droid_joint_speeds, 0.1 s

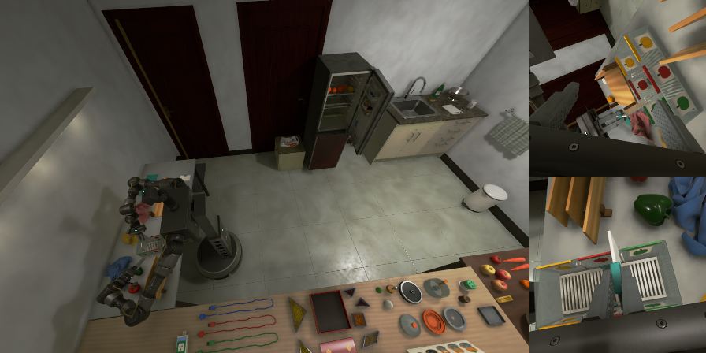R joints 87 22 -92 113 -53 -1 -94, 445 24 195, -4 58 -82, 100 7 0, 11. L joints 65 58 -63 107 -72 47 88, 396 227 236, -40 -79 -46, 64 12 -76, 94. Torso joints 770. Base. Camera -473 749 1702, -11 -60 -79, -98 21 -3

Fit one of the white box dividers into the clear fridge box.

[-0.02, 0.00, -0.14, -0.02, 0.14, -0.04, -0.07, 1.00, -0.03, -0.01, -0.02, 0.00, 0.02, -0.03, -0.02, 0.15, 0.019, 0.000, 0.000, 0.00]
